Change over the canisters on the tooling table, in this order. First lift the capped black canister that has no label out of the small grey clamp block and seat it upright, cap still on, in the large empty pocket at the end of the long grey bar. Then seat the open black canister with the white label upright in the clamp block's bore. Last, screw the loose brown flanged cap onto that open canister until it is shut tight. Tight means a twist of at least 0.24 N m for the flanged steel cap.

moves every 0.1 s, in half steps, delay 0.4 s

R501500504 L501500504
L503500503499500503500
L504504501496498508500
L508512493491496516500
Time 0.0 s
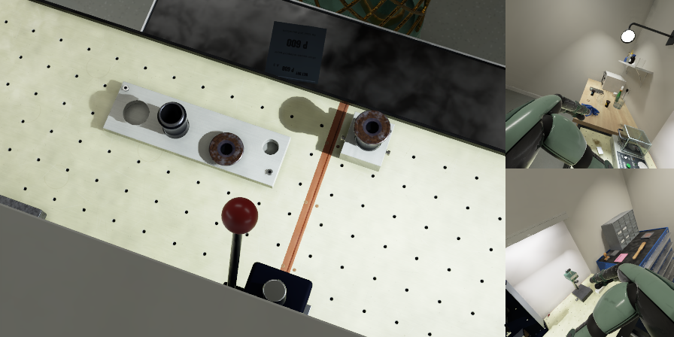C574 R483685429517536408402509485080t513490603i518589604m503590605e487666526 L560686357510544411401500489080t513510603i518411604m503411605e499703420

L515520487484494528500
L520528483478492541500
L525536479473486551500
L528546476468480563500
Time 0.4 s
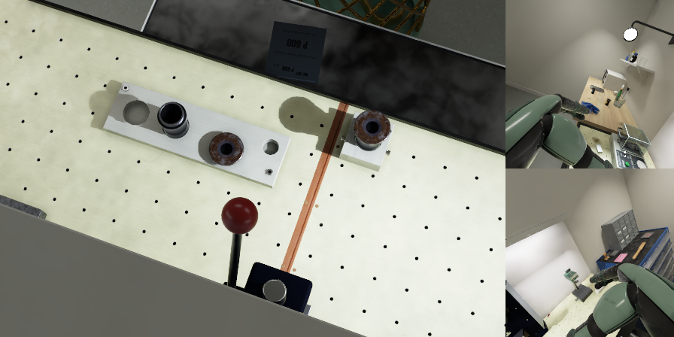C574 R483685429517536408402509485080t513490603i518589604m503590605e487666526 L561687356509542410401493487080t513510603i518411604m503411605e500703419

L530556475463476573500
L530564477460468583500e519482481
L532572481460460594500e522480478
L531582485458454603500
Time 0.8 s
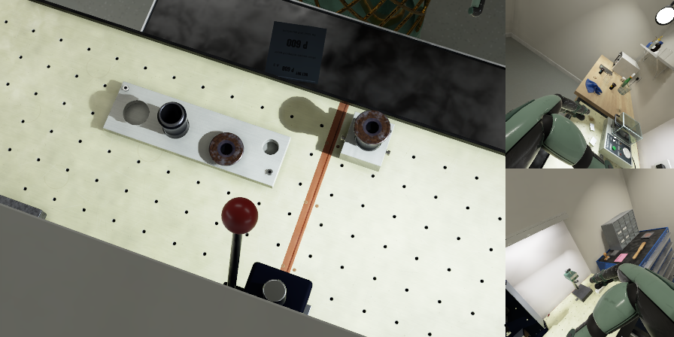C574 R483685429518536408402509485080t513490603i518589604m503590605e487666526 L565694351505528404410460483080t513510603i518411604m503411605e502701416

L528592489459446611500
L520598496463438618500e533482472
L511604501467430623500e535486471
L497606505470424626500e537486473
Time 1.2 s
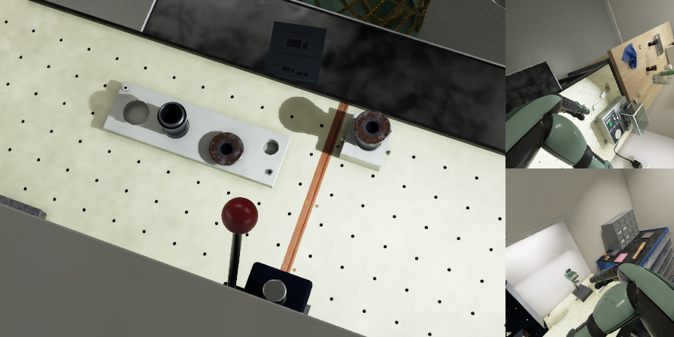C574 R483685429518536408402509485080t513490603i518589604m503590605e487666526 L573711344524505403472405488080t513510603i518411604m503411605e508696409

L484604510473422627500e538486475
L473598513477418628500e540488476
L461590515484418630500e540490476
L453580516488418627500e541492478
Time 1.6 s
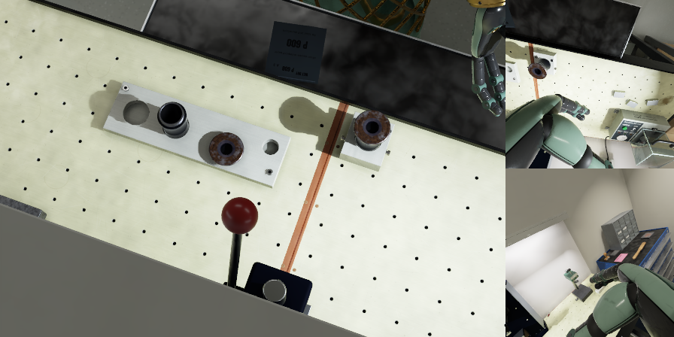C574 R483685429518536408402509485080t513490603i518589604m503590605e486666526 L576732343558519420550415517080t513510603i518411604m503411605e513693405

L448568515490418621500e540492480
L446556514495420618500e539494483
L446544514497426611500e535496484
L449532513500430601500e532498487
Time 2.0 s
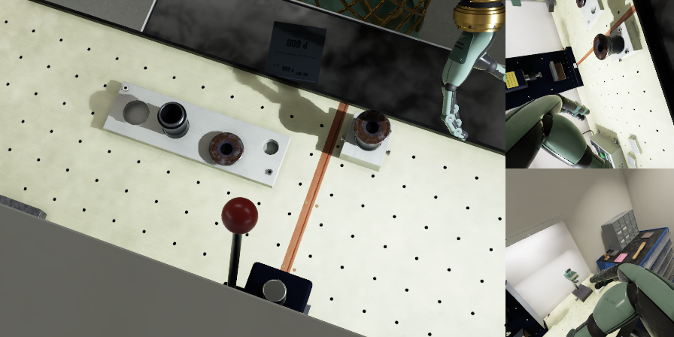C574 R483685429518536408402509485080t513490603i518589604m503590605e486666526 L568757347549576457567500575080t513510603i518411604m503411605e524690398

L456524513501436592500e530498488
L462518513502442582500e524500490
L470512510502448569500e523500492
L475508508505456558500e521500495
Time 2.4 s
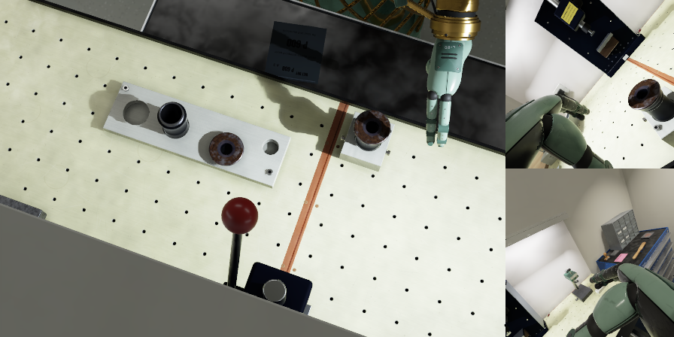C574 R483685429518536408402509485080t513490603i518589604m503590605e486666526 L554768350494595469497531595080t513510603i518411604m503411605e532689395

L480506509503466547500e515502495
L486504509503476533500e509504495
L494502506501484521500e505502496
L497500503501492510500
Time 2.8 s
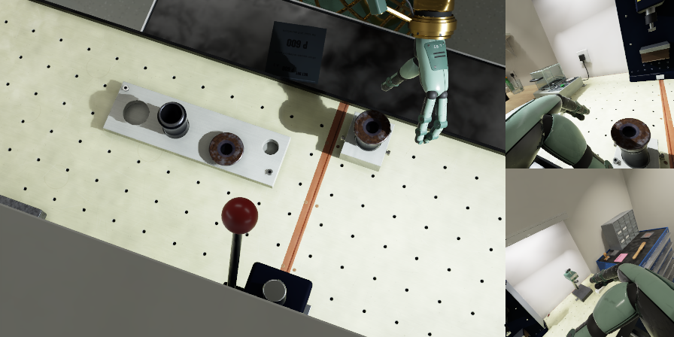C574 R483685429518536408402509485080t513490603i518589604m503590605e486666526 L545771352458582462447512584080t513510603i518411604m503411605e537689393

hold
hold
hold
hold
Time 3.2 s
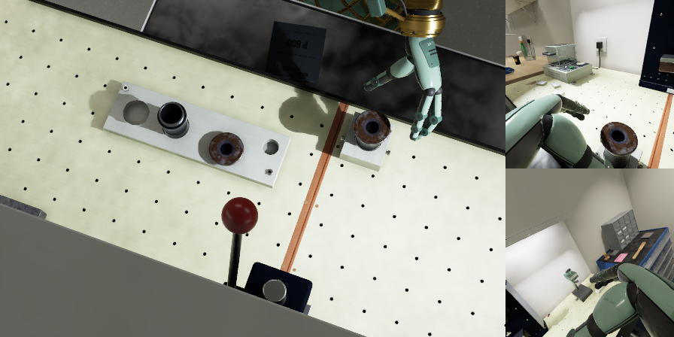C574 R483685429517536408402509485080t513490603i518589604m503590605e486666526 L542772352449574457435500576080t513510603i518411604m503411605e538689392

hold
L502498506
L503498508
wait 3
L497510497t500495501i500505501m500505500
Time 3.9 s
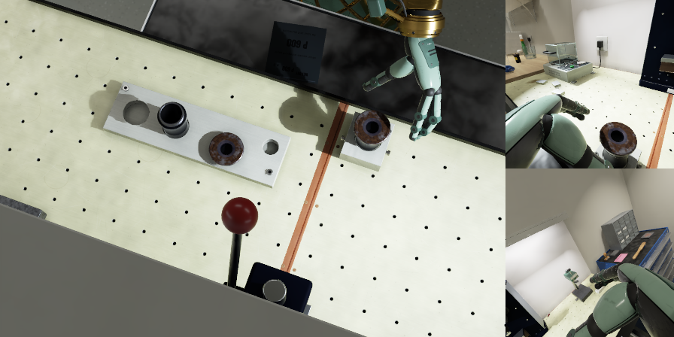C574 R483685429517536408402509485080t513490603i518589604m503590605e486666526 L542771352449575457435500576080t513510603i518411604m503411605e538689392

L490522489
L482532485498500501500t500495501i500506501m500505500
L479538482t500494500i500505500m500505500
L482532485t500495500i500505500m500505500
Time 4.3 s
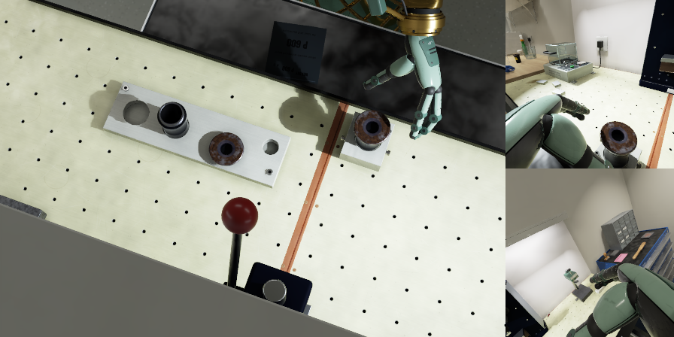C574 R483685429517536408402509485080t513490603i518589604m503590605e486666526 L542772352449575457435500576080t513509604i518413605m503412605e538690392

L488522489t500495500i500504500m500505500
L495512497t500495500i500504500m500505500
Lt500495500i500504500m500505500
L501498504t500495500i500504500m500505500
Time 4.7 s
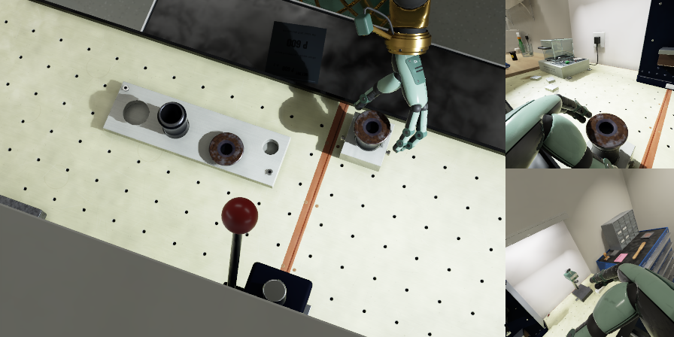C574 R483685428517536408402509485080t513490603i518589604m503590605e486666526 L538780348449574456435500576069t513501605i518420605m504419605e537697389

Lt500495500i500504500m500505500
Lt500495500i500504500m500505500
Lt500496500i500504500m500505500
Lt500496500i500504500m500505500
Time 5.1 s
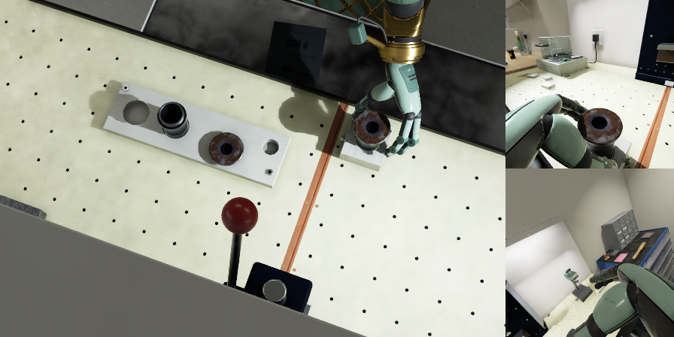C574 R483685429517536408402509485080t513490603i518589604m503590605e486666527 L537782347449574456435500576058t513496605i518425605m504425605e537698388

Lt500496500i500505500m500505500
Lt500496500i500505500m500505500
Lt500496500i500505500m500505500
Lt500501500i500505500m500505500
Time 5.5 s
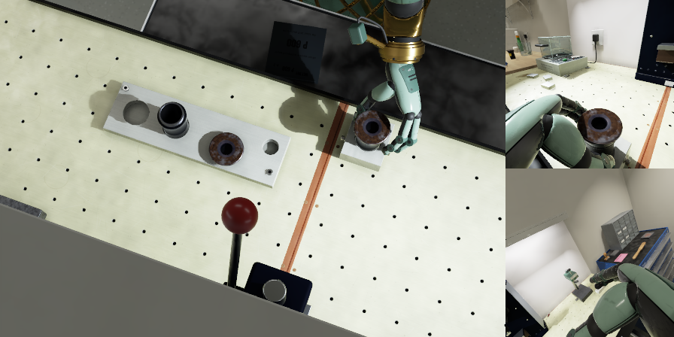C574 R483685429517536408402509485080t513490603i518589604m503590605e486666526 L537782347449574456435500576048t513491605i518430605m504431605e537698388

Li500505500m500505500
Li500506500m500505500
Li500506500m500505500
Li500501500m500505500
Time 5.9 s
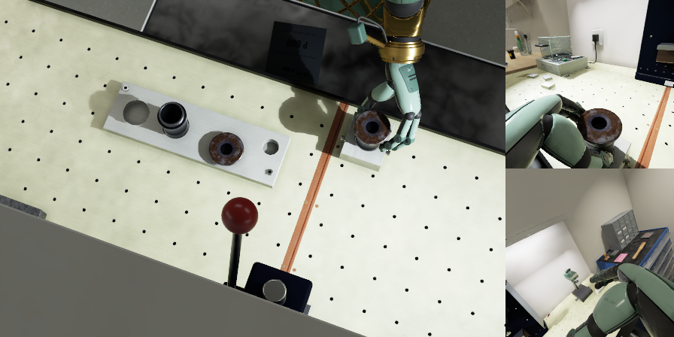C574 R483685429517536408402509485080t513490603i518589604m503590605e486666526 L537781347449574456435500576039t513488605i517436606m504437605e537698388

Lm500505500
Lt500495500i500504499m500501500
Lt500488499i500509498m500502499
Lt500487498i500509498m500503498
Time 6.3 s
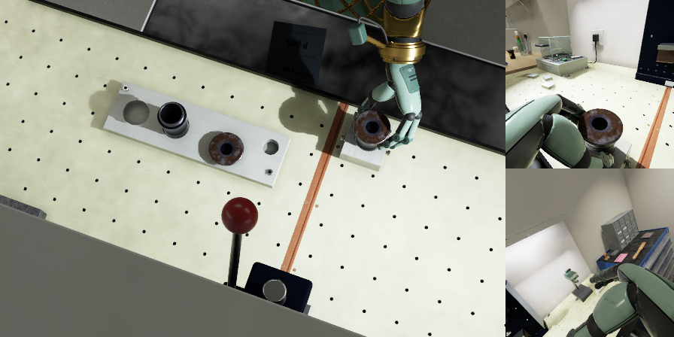C574 R483685428517536408402509485080t513490603i518589604m503590605e486666526 L537782347449574456435500576036t513490605i518441606m504442605e537698388

Lt501486498i500509498m500504498
Li499510498m500505498
Lt501486498
L501496504i499511497
L501480504t501485498i500511497
L501462504
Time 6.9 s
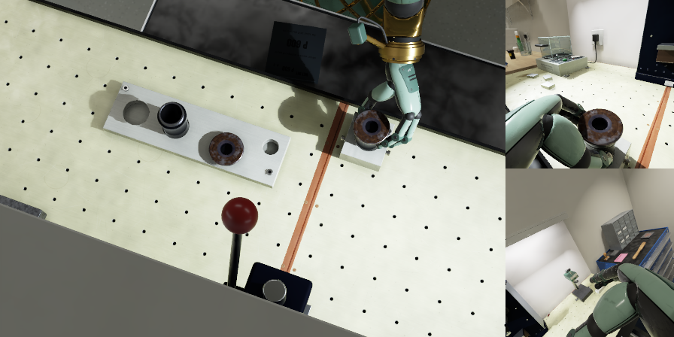C574 R483685429517536408402509485080t513490603i518589604m503590605e486666527 L537781347449574456435500576033t513488604i517442606m503443605e537698388

L501444504498504501500t503483497i500512497m500505498
L499432504500510500500t503480496i499513496m500506498
L485424505500516500500
L464424506498520501500
L443448506498526501500
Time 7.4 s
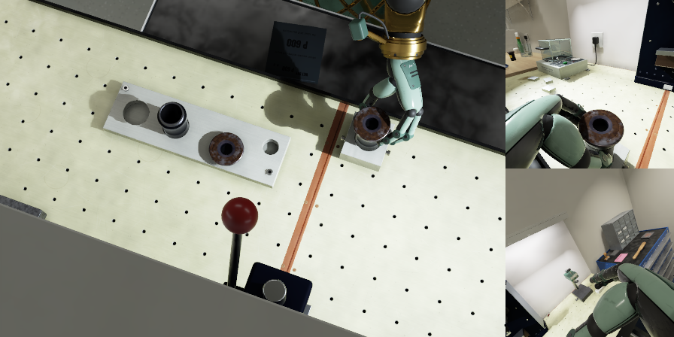C574 R483685428518536408402509485080t513490603i518589604m503590605e486666527 L537774347449574457436500577032t512488604i518442606m503443605e537691391

L425476508500532500500
L410492509500530500500
L404498509498528501500
L400498510499528503500e458512508
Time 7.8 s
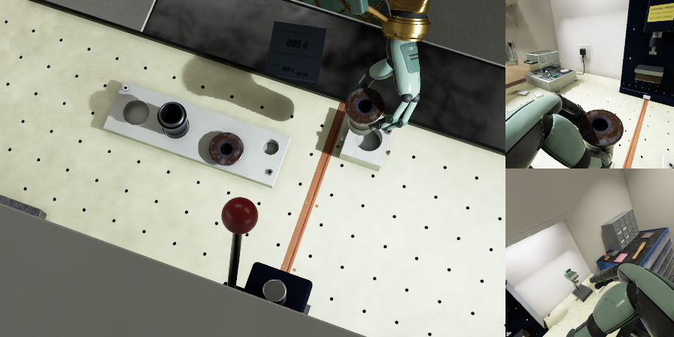C574 R483685429517536408402509485080t513490603i518589604m503590605e486666527 L529760348443574466449500586032t512488604i517442605m503443605e538679401

L401496512501526502500e459512510
L401496514500526500500
L401496514501526502500
L401498512501526502500
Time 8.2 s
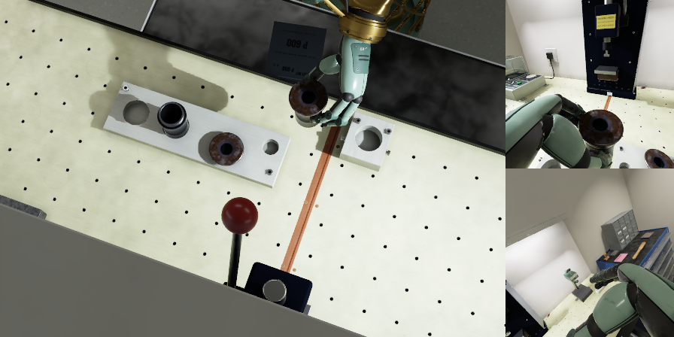C574 R483685428517536408402509485080t513490603i518589604m503590605e486666526 L507760350437574479469500595032t512488604i517442605m503443605e530679403

L401498512499528503500
L401498512499528503500
L400496510501526502500
L400496510501526502500
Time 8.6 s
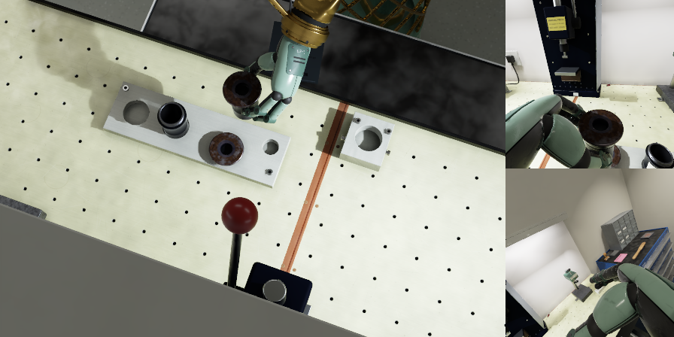C574 R483685429517536408402509485080t513490603i518589604m503590605e487666527 L485759353434575492488500599032t512488604i517442605m503443605e523682406

L403500512499528503500
L413514512499528503500
L431532508501526502500
L463554504501524502500
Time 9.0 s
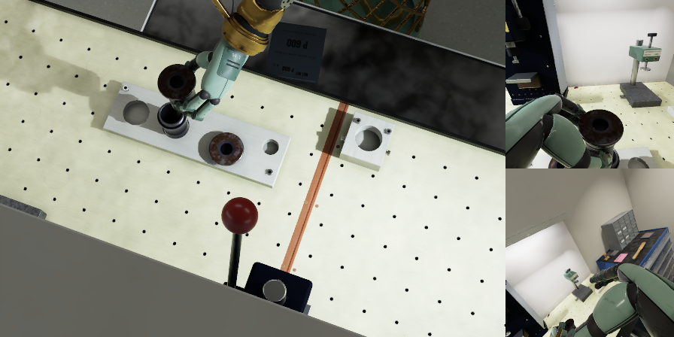C574 R483685428517536408402509485080t513490603i518589604m503590605e487666526 L465760355434575505506500600032t512488604i517442605m503443605e519685405

L491564499499520503500
L506552498499510503500
L510534499
L506516506
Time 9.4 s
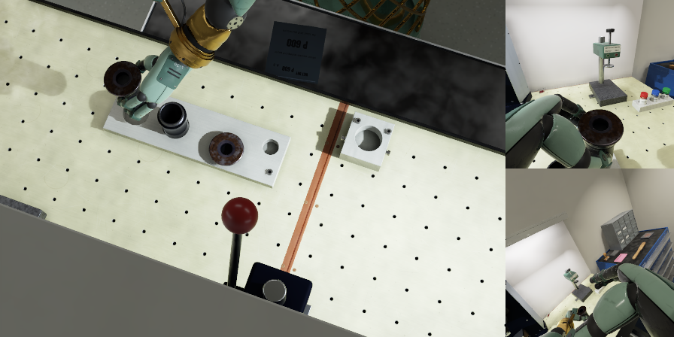C574 R482685429517536408402509485080t513490603i518589604m503590605e487666526 L446768358437575520530499596032t512488604i517442605m503444605e517702397

hold
hold
hold
hold
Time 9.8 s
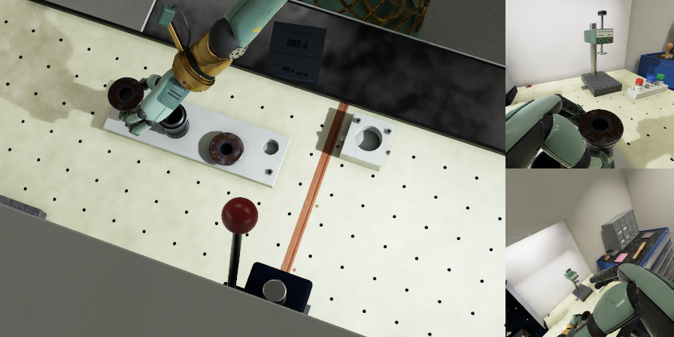C574 R483685428517536408402509485080t513490603i518589604m503590605e487666527 L446777357437574523534500594032t512488604i517442605m503444605e519711393

hold
L504496507
L505494509
L503494509500502500500
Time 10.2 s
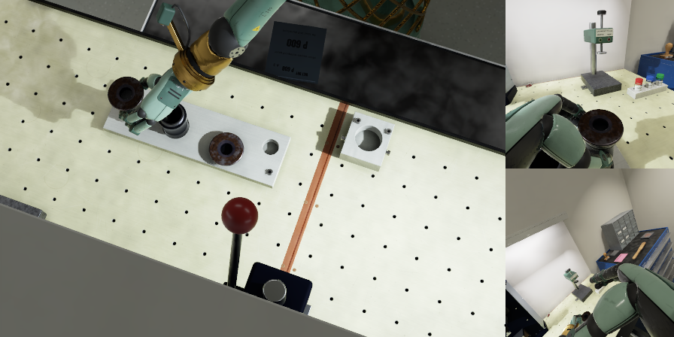C574 R483685429518536408402509485080t513490603i518589604m503590605e487666527 L446777357437574523534500594032t512488604i517442605m503444605e519711393

L503496509
hold
hold
L503498508
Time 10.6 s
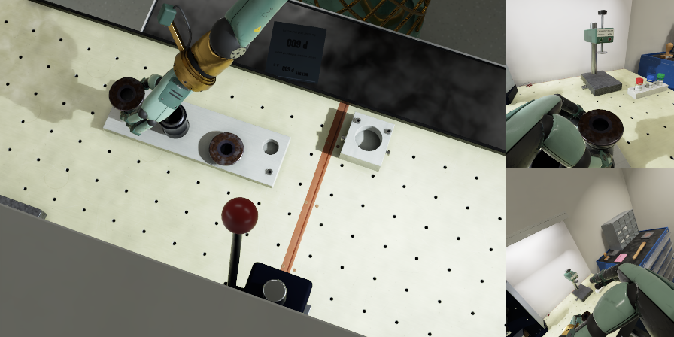C574 R483685428517536408402509485080t513490603i518589604m503590605e487666527 L447777357437574523534500594032t512488604i517442605m503444605e519711393

L503504508501500502500
L503506508501500504500
L503506508
L504506507
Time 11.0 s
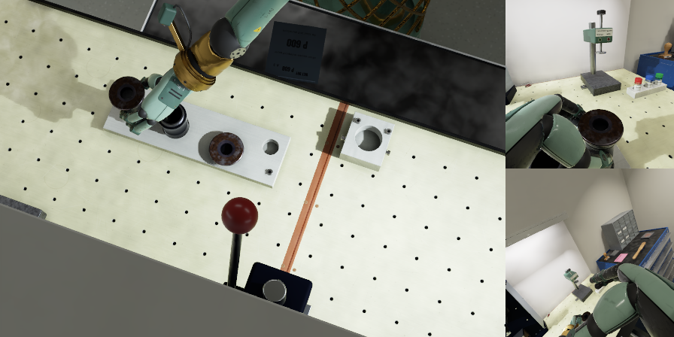C574 R483685429517536408402509485080t513490603i518589604m503590605e487666527 L447777357437574523535500594032t512488604i517442605m503444605e519711393

L504504507
L504506507
L503506508
L504508507
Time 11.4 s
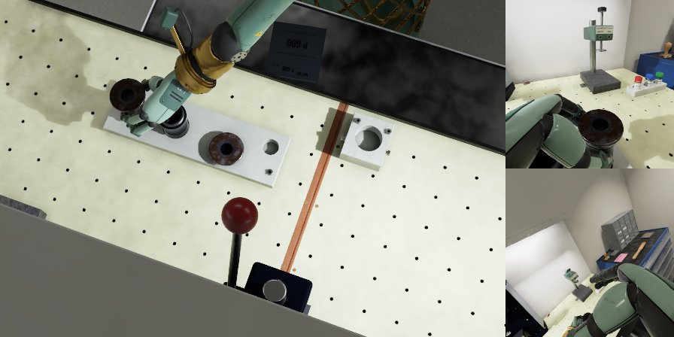C574 R483685429517536408402509485080t513490603i518589604m503590605e487666527 L446779358436573524535500594032t512488604i517442605m503444605e520713392

L504512507500500500500
L503496503
L505492503
hold
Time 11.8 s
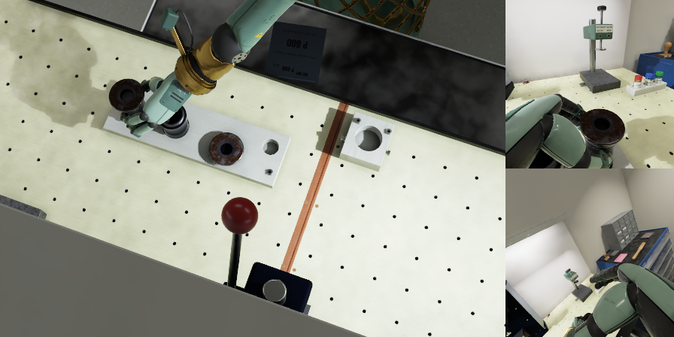C574 R483685429517536408402509485080t513490603i518589604m503590605e487666526 L446780358436573524535500594032t513488604i517442605m503444605e520716392

hold
hold
hold
L503494508
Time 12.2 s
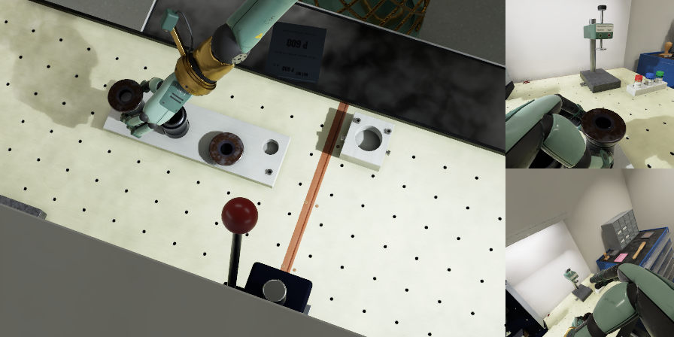C574 R483685428518536408402509485080t513490603i518589604m503590605e487666526 L446780357436573524534500594032t514488604i517442605m503444605e520715392

L503492508
L503490508
L504488507
hold
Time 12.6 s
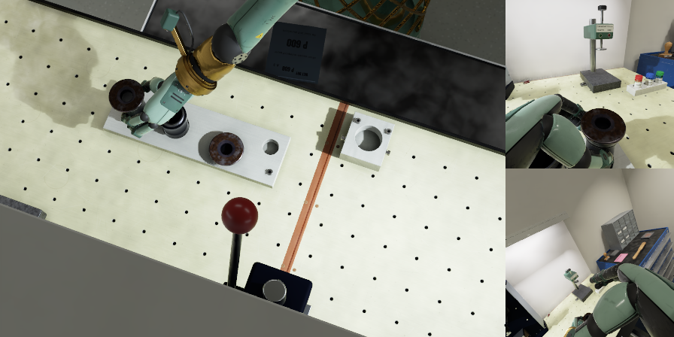C574 R483685429518536408402509485080t513490603i518589604m503590605e487666526 L446780358436573524535500594032t513488604i517442605m503444605e520715392

hold
L503494508
hold
L503496508501500502500
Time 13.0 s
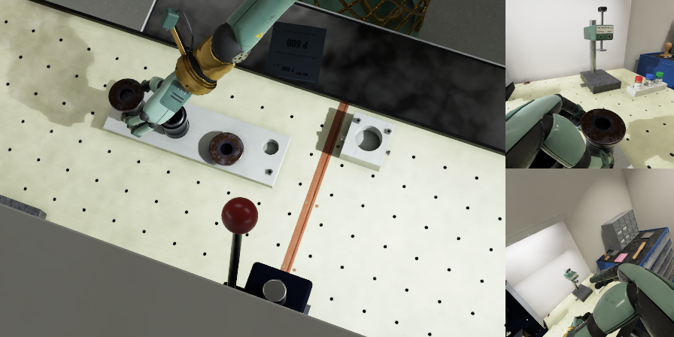C574 R483685428517536408402509485080t513490603i518589604m503590605e487666527 L447779357436573524534500594032t513488604i517442605m503444605e520713392

L503498509504500507500
L504498507508500510500
L506498504505500509500
L506502504t501481497i500514496m501505499
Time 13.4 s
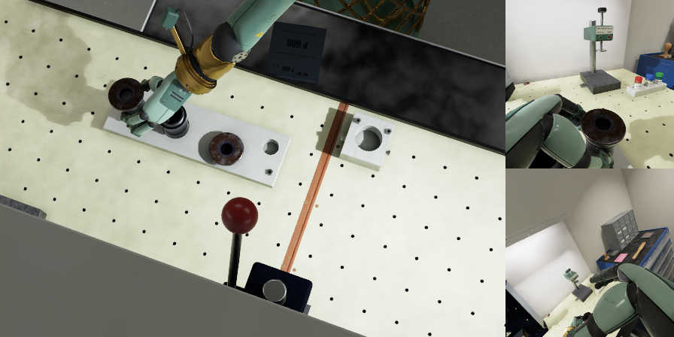C574 R483685429517536408402509485080t513490603i518589604m503590605e487666527 L446779357436573524535500594032t513488604i517442605m503444605e520714392

L503504508
L503506509
L503508509
L502496506500500500500
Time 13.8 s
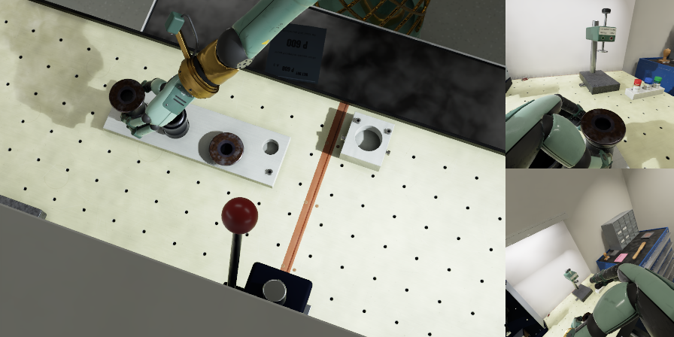C574 R483685428517536408402509485080t513490603i518589604m503590605e487666527 L446780357432568527535498594032t512488604i517442605m503444605e523718390

L502496506
hold
hold
L503498508
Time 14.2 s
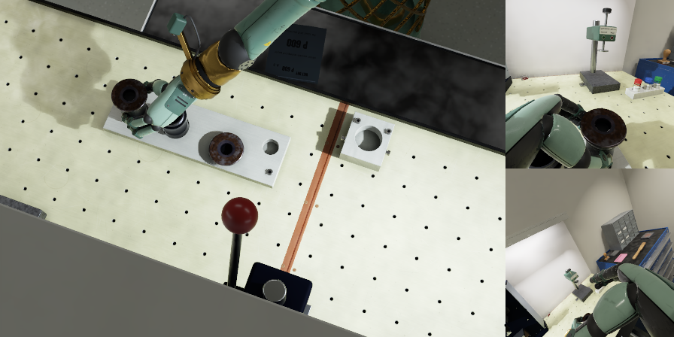C574 R483685429517536408402509485080t513490603i518589604m503590605e487666526 L447780357431568526535499594032t511488605i518443605m504444605e523719390

hold
hold
L503496508
L503494508
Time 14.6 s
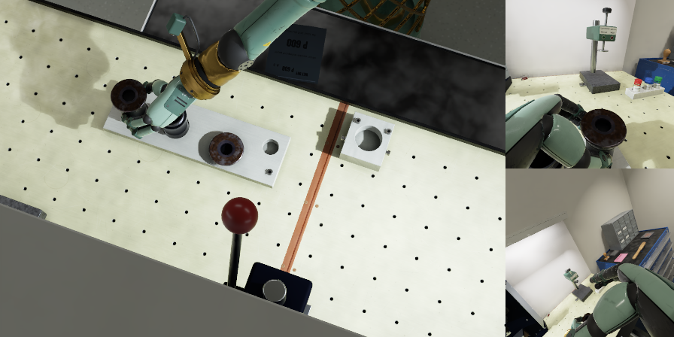C574 R483685429517536408402509485080t513490603i518589604m503590605e487666526 L447780357431568527535498594032t512488605i518443605m504444605e523719390

L503492508t504480496i500512496
L503490508
L503488508
hold
hold
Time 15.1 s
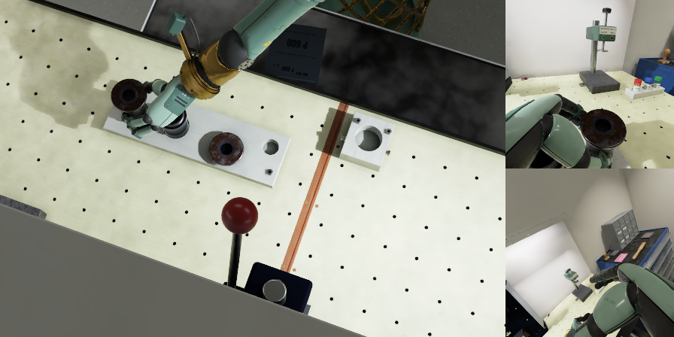C574 R483685428518536408402509485080t513490603i518589604m503590605e487666526 L446780357432568526535498594032t511488605i517443605m504444605e523718390

hold
hold
hold
L503496509
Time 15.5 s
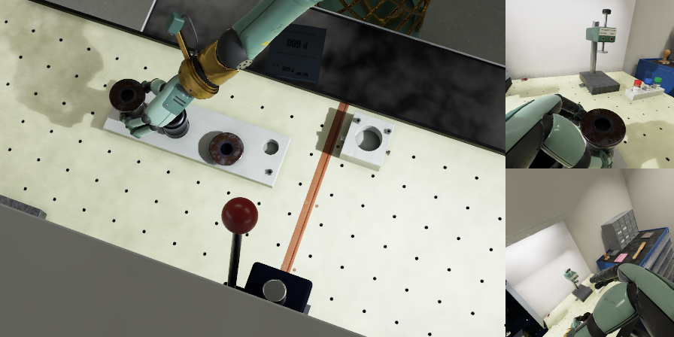C574 R483685429517536408402509485080t513490603i518589604m503590605e487666527 L446779357432568527535498594032t512488604i518443605m504444606e523717390

hold
L503494509
L503494509
hold
hold
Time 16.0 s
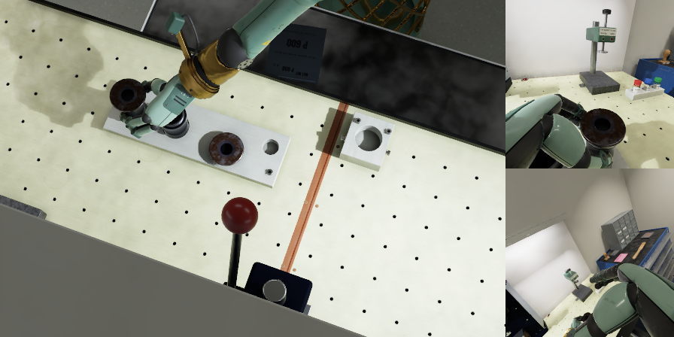C574 R483685428517536408402509485080t513490603i518589604m503590605e487666527 L446779357432568527535498594032t512488604i518443605m504444606e523717390

L503496508499500498500
L503494508501500491500
L504494505501500489500
L504498507500500494500
L504502507
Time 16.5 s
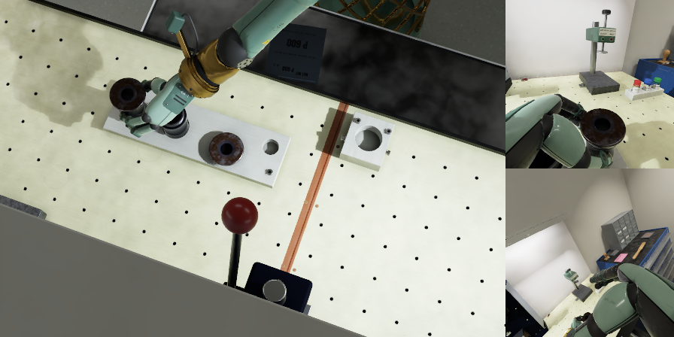C574 R483685429517536408402509485080t513490603i518589604m503590605e487666527 L446779357432568526535498594032t512488604i518443605m504444606e523717390

L504506507
L505506509
L503508509499500498500
L503512508
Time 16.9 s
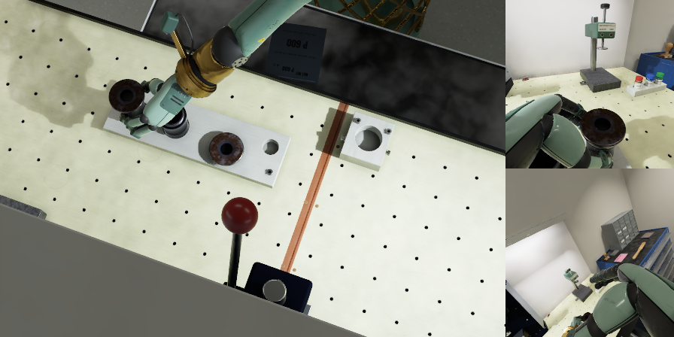C574 R483685429517536408402509485080t513490603i518589604m503590605e487666527 L446780357436572527534496594032t513488604i518442605m504444606e522716391

L502496506500500500500
hold
Lt504480496m500505498
hold
